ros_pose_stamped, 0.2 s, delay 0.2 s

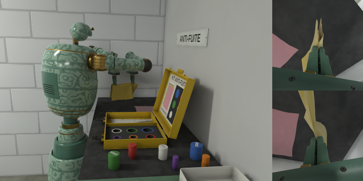R 494 -188 1009, 9 -4 -99, 33 94 -1, 2. L 337 -128 1012, 8 -4 -100, 34 94 -1, 2. Base. Camera -879 -1210 1328, 79 57 -22, 59 -81 2
right_pose: {position: {x: 0.4937, y: -0.1876, z: 1.0093}, orientation: {x: 0.169, y: 0.984, z: -0.014, w: 0.049}}
right_gripper: {position: 0.0020}
left_pose: {position: {x: 0.3366, y: -0.1280, z: 1.0117}, orientation: {x: 0.171, y: 0.984, z: -0.012, w: 0.045}}
left_gripper: {position: 0.0019}
base: {forward: 0.0000, left: 0.0000, turn_left: 0.000}

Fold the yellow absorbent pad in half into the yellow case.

right_pose: {position: {x: 0.4942, y: -0.1873, z: 1.0093}, orientation: {x: 0.169, y: 0.984, z: -0.014, w: 0.049}}
right_gripper: {position: 0.0012}
left_pose: {position: {x: 0.3367, y: -0.1279, z: 1.0117}, orientation: {x: 0.171, y: 0.984, z: -0.011, w: 0.044}}
left_gripper: {position: 0.0000}
base: {forward: -0.0072, left: -0.0061, turn_left: -0.017}
